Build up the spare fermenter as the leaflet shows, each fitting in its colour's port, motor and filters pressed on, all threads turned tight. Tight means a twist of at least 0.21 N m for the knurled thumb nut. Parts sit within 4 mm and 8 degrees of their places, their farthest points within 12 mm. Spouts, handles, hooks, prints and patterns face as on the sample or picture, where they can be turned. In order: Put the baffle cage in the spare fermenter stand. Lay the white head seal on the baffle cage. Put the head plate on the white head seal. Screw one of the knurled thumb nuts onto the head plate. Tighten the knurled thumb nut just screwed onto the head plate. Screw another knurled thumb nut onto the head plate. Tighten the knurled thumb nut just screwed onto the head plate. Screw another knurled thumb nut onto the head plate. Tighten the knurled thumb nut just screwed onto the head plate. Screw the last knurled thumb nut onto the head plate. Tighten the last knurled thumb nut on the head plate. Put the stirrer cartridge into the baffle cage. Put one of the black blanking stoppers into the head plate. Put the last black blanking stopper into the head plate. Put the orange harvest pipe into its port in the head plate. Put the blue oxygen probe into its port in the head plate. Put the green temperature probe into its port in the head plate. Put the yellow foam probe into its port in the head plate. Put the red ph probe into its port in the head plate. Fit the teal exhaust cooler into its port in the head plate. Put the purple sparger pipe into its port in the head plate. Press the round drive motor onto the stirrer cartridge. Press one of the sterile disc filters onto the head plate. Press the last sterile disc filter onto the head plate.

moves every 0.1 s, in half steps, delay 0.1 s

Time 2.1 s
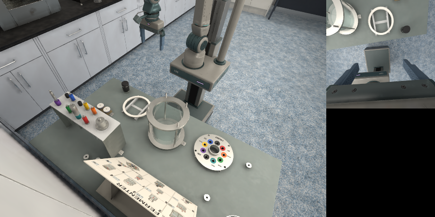C550 R490614455501600500420500560110e556543510

hold
R500496500
R500484500e500484500
R500470500e500468500
R500456500e500458500
R500448500e500458500
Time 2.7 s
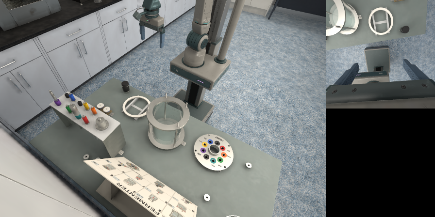C550 R490610455501600500420500560110e557540510

R500448500e500458500
R500454500e500458500
R500458500e500458500
R500460500e500458500
R500460500e500458500
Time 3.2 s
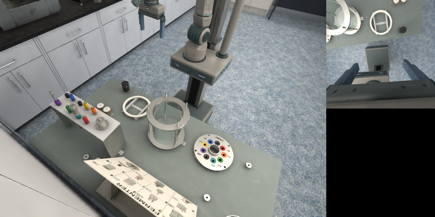C550 R490597454501600500420500560110e557529510

R500460500e500458500
R500460500e500458500
R500460500e500458500
R500462500e500458500
R500470500e498458500
